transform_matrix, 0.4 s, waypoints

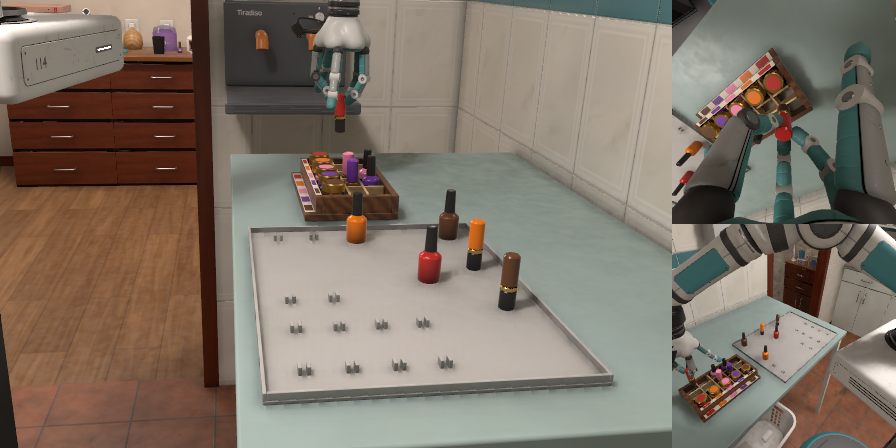R 466 528 173, 0 0 -100, 97 22 0, 16, tips 0 -16 147, 98 -32 141, 9 13 147, -9 13 146, -95 -31 143. Base. Camera 569 -847 394, -7 94 -33, 100 9 3
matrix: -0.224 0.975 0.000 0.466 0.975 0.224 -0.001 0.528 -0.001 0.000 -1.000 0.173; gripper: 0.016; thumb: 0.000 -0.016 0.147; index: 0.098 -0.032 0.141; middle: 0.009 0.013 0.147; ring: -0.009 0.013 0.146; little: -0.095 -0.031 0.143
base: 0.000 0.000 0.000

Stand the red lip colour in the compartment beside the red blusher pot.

matrix: -0.231 0.973 -0.014 0.467 0.972 0.232 0.023 0.529 0.026 -0.009 -1.000 0.140; gripper: 0.001; thumb: 0.000 -0.005 0.141; index: 0.100 -0.032 0.140; middle: 0.004 0.004 0.142; ring: -0.004 0.005 0.142; little: -0.100 -0.032 0.140
